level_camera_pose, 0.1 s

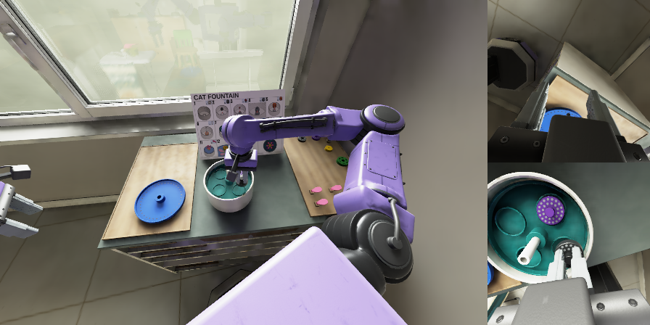R -6 472 324, 1 100 0, 100 -1 -7, 12. L -549 416 154, 0 100 0, -52 0 86, 58. Base. Head -32 50. Camera 612, 0 77 64, 100 0 0
R498618331501600500600499493012 L363604288500600500448500586058 B500500500 E500500

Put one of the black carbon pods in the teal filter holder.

R495623328500600500600500493000 L363604289
